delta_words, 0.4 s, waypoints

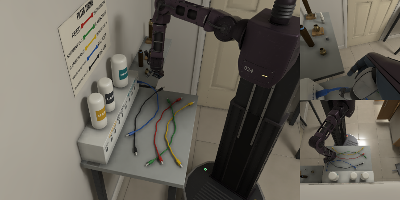R 5 893 1207, -53 82 24, 74 31 59, 17, tips 13 18 104, 13 60 105, 6 37 62, -8 34 56, -18 33 50. Base. Camera 1851, 0 67 75, 100 0 0

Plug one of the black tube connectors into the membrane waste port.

R right 15 up 5 near 15 tipnear 2 cw 26 tipleft 4 close 1t500500500i500500500m500500500r500499500l500500500 B500500500
